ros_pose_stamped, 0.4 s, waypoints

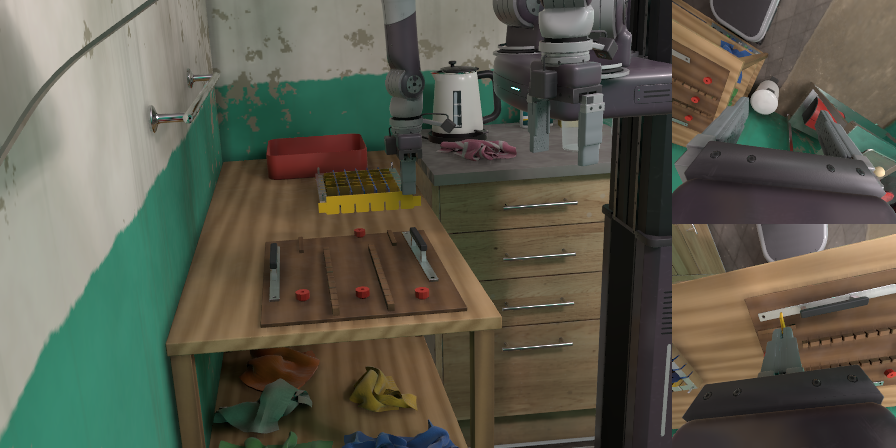R 331 -107 128, 0 1 -100, 0 100 1, 2. L 187 434 317, -1 -1 -100, -35 94 0, 94. Base. Camera 560 1507 571, -4 -95 -30, -100 6 -6
right_pose: {position: {x: 0.3306, y: -0.1071, z: 0.1285}, orientation: {x: -0.001, y: 1.000, z: 0.004, w: 0.001}}
right_gripper: {position: 0.0019}
left_pose: {position: {x: 0.1867, y: 0.4343, z: 0.3170}, orientation: {x: 0.178, y: -0.984, z: 0.002, w: 0.003}}
left_gripper: {position: 0.0940}
base: {forward: 0.0000, left: 0.0000, turn_left: 0.000}

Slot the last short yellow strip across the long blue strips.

right_pose: {position: {x: 0.3241, y: -0.2625, z: 0.1283}, orientation: {x: -0.002, y: 1.000, z: -0.001, w: 0.001}}
right_gripper: {position: 0.0000}
left_pose: {position: {x: 0.1862, y: 0.4337, z: 0.3173}, orientation: {x: 0.178, y: -0.984, z: 0.002, w: 0.003}}
